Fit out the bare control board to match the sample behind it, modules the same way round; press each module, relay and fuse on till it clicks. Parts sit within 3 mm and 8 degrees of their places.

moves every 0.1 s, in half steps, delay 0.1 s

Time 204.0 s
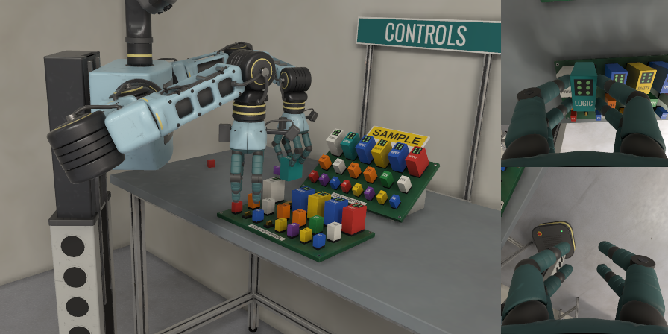C517 R498584478500600500496500400036t518474631i519526631m481526631r481474631e436556443 L527606598500600501566501425025t519519629i519479630m481479630r481520630e489543664

L491566477
L495552491
L496528498
hold
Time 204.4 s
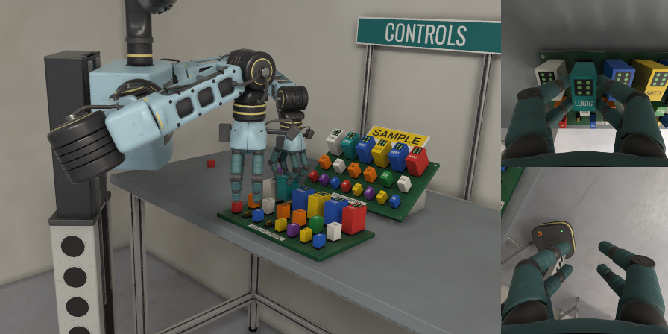C517 R498584478500600500496500400036t518474631i519526631m481526631r481474631e436556443 L526616594500600501568500427025t519519629i519479630m481479630r481520630e492547661

hold
L498500504
Lt499470484i500547465m500546465
hold
L500506502499500504500
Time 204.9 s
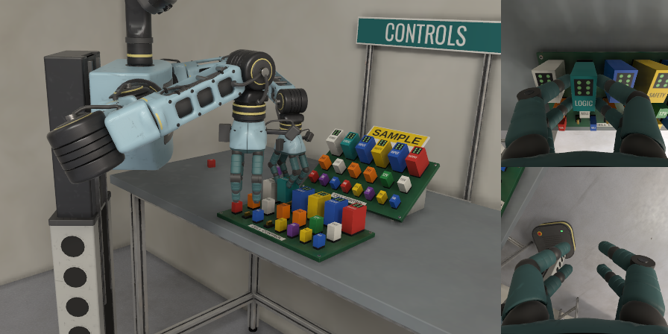C517 R498584478500600500496500400036t518474631i519526631m481526631r481474631e436556443 L526616595500600500568500427025t519519629i519479630m481479630r481520630e491547662

L500512502499500506500
L500518500
L498522502
L498526502
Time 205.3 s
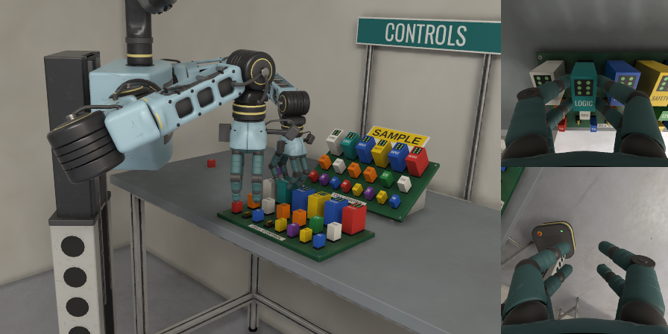C517 R498584478500600500496500400036t518474631i519526631m481526631r481474631e436556443 L526619594498600500568502427025t518519629i519479630m481479630r481520630e492549661

L496528501
L498526502
hold
Lt500469483i500546467m500546467
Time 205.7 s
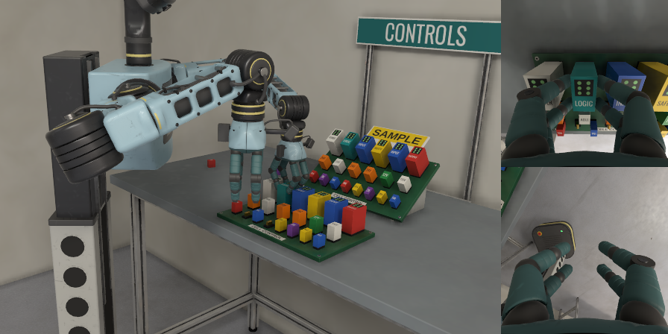C517 R498584478500600500496500400036t518474631i519526631m481526631r481474631e436556443 L526621594498600500568501427025t518520629i519479630m481479630r481520630e492550661

hold
hold
L498510504t500483493i500527487m500527487r500473487
L498506504t500501500i500501500m500501500r500501500
L498504502t500502500i500498500m500498500r500502500
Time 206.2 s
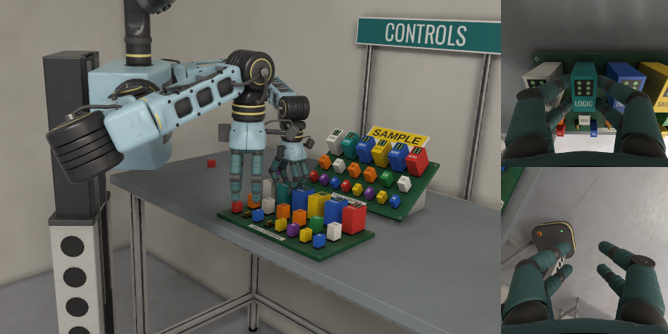C517 R498584478500600500496500400036t518474631i519526631m481526631r481474631e436556443 L526621594498600500568502427027t518520629i519478630m481478630r481521630e492550661

L498500502t500502500i500498500m500498500r500502500
L498484502
L497466506e496478503
L496450518500504500500
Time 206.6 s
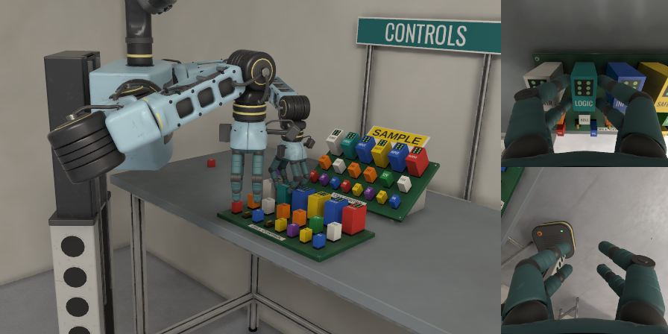C517 R498584478500600500496500400036t518474631i519526631m481526631r481474631e436556443 L526619595498600500568502427031t518523629i519476630m481476630r481523630e492549661

L493444539500508500500
L488454579500522500500r500501500
L487468615500534500500t500502501i500499500m500499500r500502500
L484484643500548500500i500498501m500498501r500503501
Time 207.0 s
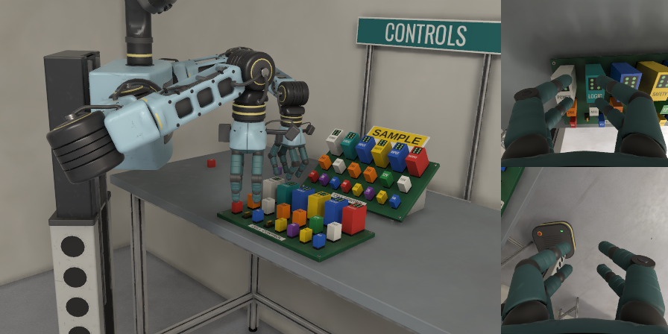C517 R498584478500600500496500400036t518474631i519526631m481526631r481474631e436556443 L525611609498600500558501418032t518523630i519476630m481476630r481524630e486545670

L482494655500556500500t500503502
L482504659500562500500t500502501
L482510659500564500500
L482516659500564500500
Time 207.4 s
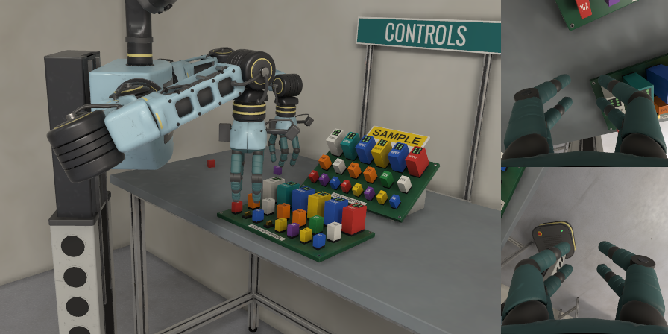C517 R498584478500600500496500400036t518474631i519526631m481526631r481474631e435556443 L523611635499600499525499403036t518526631i519474631m481474631r481526631e469548686

L481522661502564500500
L481526661502564500500
L482530659502562500500
L480536653502560500500
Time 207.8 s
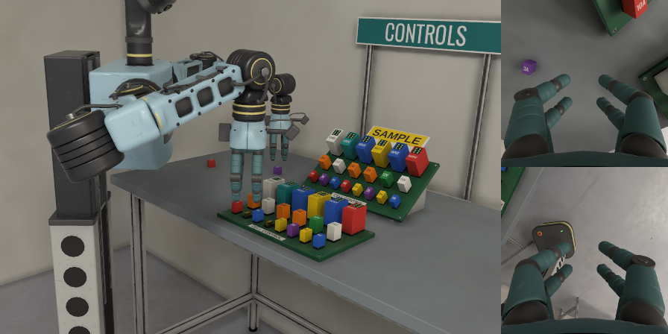C517 R498584478500600500496500400036t518474631i519526631m481526631r481474631e436556443 L521615659499600499492499400036t518526631i519474631m481474631r481526631e453553694

L482542643502556500500
L484546621502542500500
L488550593502528500500
L492546560502516500500
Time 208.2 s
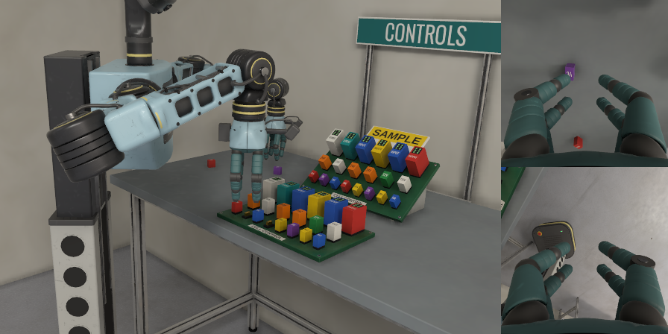C517 R498584478500600500496500400036t518474631i519526631m481526631r481474631e436556443 L518622681499600499465499406036t518526631i519474631m481474631r481526631e445556697

L496540532
L496524514
hold
hold
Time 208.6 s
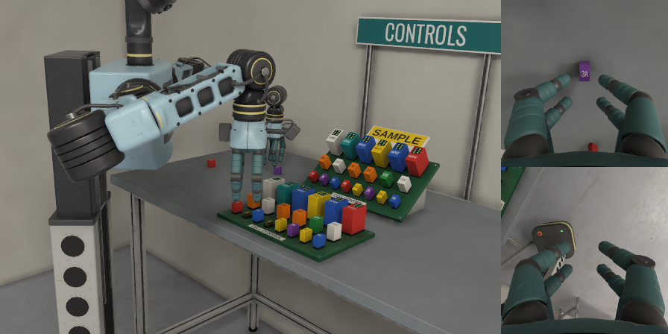C517 R498584478500600500496500400036t518474631i519526631m481526631r481474631e436556443 L518628685499600500462500407036t518526631i519474631m481474631r481526631e445556697

hold
hold
L500516498500500498500
L500530498501502496500
L500536498
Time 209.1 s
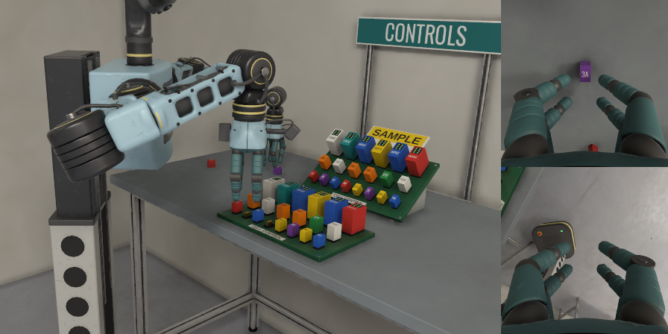C517 R498584478500600500496500400036t518474631i519526631m481526631r481474631e436556443 L518630685500600500462500407036t518526631i519474631m481474631r481526631e445557697

Re502500498 L498528500t500494500i500506500m500506500r500494500e506498499
L498516500t500488500i500512500m500512500r500488500
L498508500t500488500i500512500m500512500r500488500
Lt500494500i500506500m500506500r500494500
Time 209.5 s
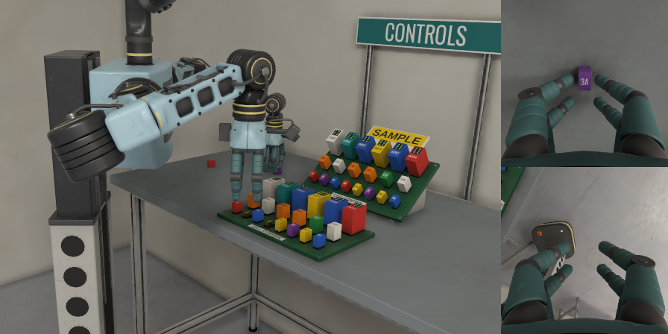C517 R498584478500600500496500400036t518474631i519526631m481526631r481474631e436556443 L518634685500600500461500408018t518516631i519482631m481483631r481517631e446557697

Lt500493497i500512496m500512496r500489496
Lt500485493i500524488m500524488r500477489
Lt500477487i500535478m500534478r500466479
Lt500477487i500536477m500528481r500472481
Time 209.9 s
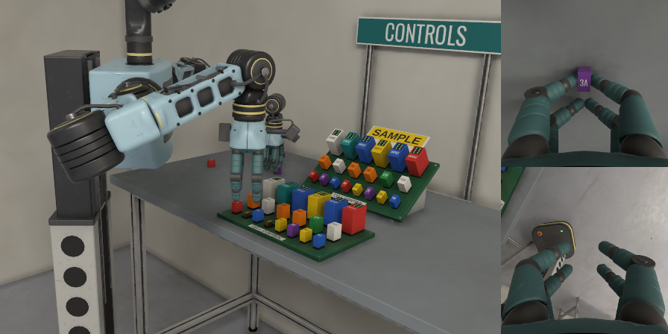C517 R498584478500600500496500400036t518474631i519526631m481526631r481474631e436556443 L518634685501600500461501408010t518512629i519486630m481495627r481505627e446557697

L498496500t500477488
L498480500
L495462493
L484448466500494500500
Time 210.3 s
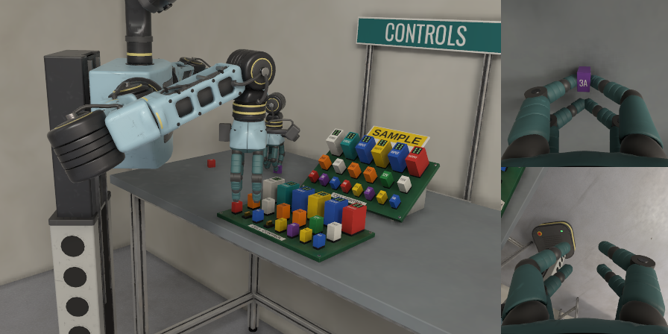C517 R498584478500600500496500400036t518474631i519526631m481526631r481474631e436556443 L518631685501600500462501408009t518512629i519486630m481495627r481505627e445556697

L470442432500488500500
L455446393500474500500
L445456366500462502500
L441466349500452502500
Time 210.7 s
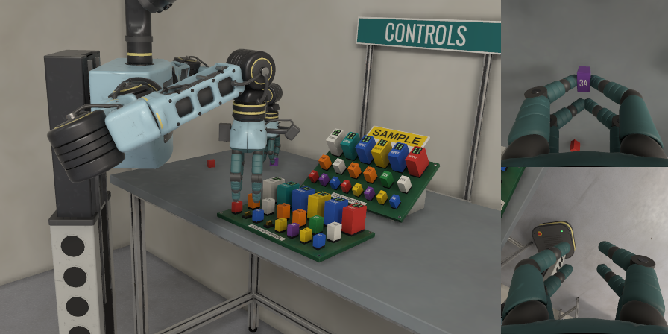C517 R498584478500600500496500400036t518474631i519526631m481526631r481474631e436556443 L512622669501600501474501404009t518512629i519486630m481495627r481505627e441556697

L441472343498448502500
L444478340498446502500
Re500500498 L448480336498446502500e581478480
L455482333498446502500e607470467
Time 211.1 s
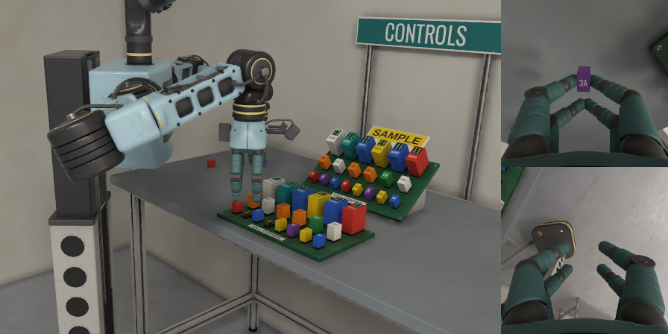C517 R498584478500600500496500400036t518474631i519526631m481526631r481474631e436556443 L501618639501600501509501400009t518512629i519486630m481495627r481505627e449554696

Re500498500 L461484334500446500500e630464446
L467488332500446500500e642470428
L473490331498446500500e648474400
L478494328498446500500e645478379
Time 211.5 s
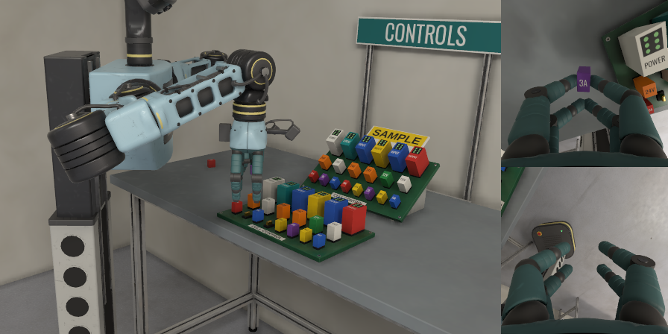C517 R498584478500600500496500400036t518474631i519526631m481526631r481474631e436556443 L497616614501600503536502407009t518512629i519486630m481495627r481505627e472549684

L484496329498446500500e631482362
L489502331498448500500
L493510338496454499500
L493528364496466499500
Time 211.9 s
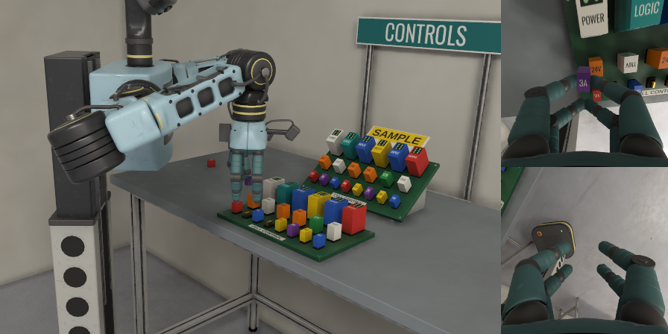C517 R498584478500600500496500400036t518474631i519526631m481526631r481474631e436556443 L495616585500600504562503422009t518512629i519486630m481495627r481505627e493547658

L495544395496478499500
L496550437
L496544469t500478489i500536476
L497530492
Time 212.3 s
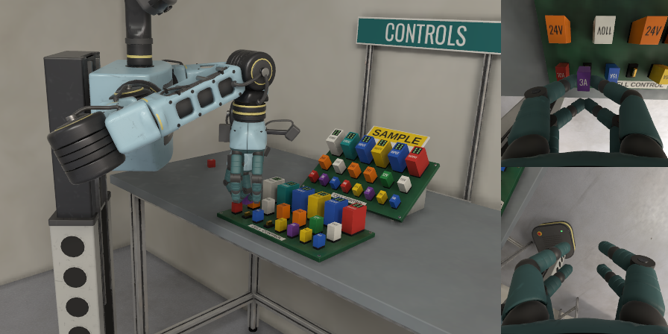C517 R498584478500600500496500400036t518474631i519526631m481526631r481474631e436556443 L494624571500600503570502428009t518512629i519486630m481495627r481505627e498551644

hold
hold
hold
hold
hold
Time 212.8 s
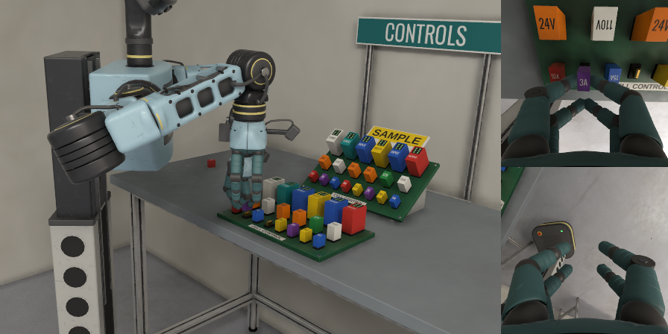C517 R498584478500600500496500400036t518474631i519526631m481526631r481474631e436556443 L494625571500600502570501428009t518512629i519486630m481495627r481505627e498552644

hold
L498500504
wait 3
L498504502504498501500
L498508500506498501500
L498516500
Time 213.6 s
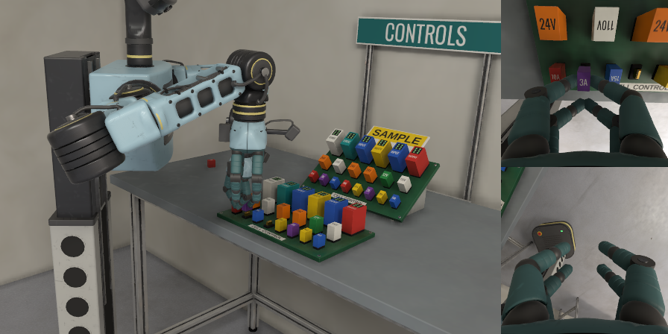C517 R498584478500600500496500400036t518474631i519526631m481526631r481474631e436556443 L494626571499600504570503429009t518512629i519486630m481495627r481505627e499552643

L500522500
L500526502
L498528504
L498524504
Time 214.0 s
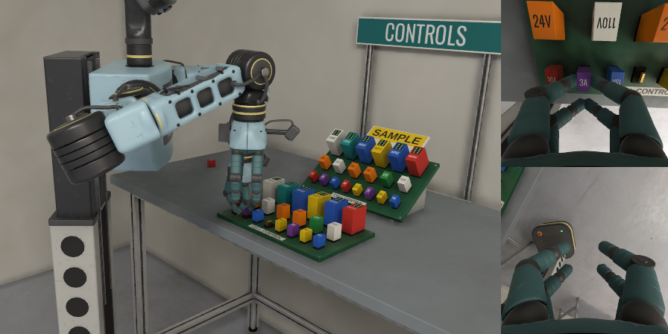C517 R498584478500600500496500400036t518474631i519526631m481526631r481474631e436556443 L494630571500600505570503429009t518512629i519487630m481495627r481505627e499554642

L498520504
L498512504500500502500
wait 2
L498508504t500483492i500528485m500520488r500480488
L498504504t500494498i500510496m500507497r500493497
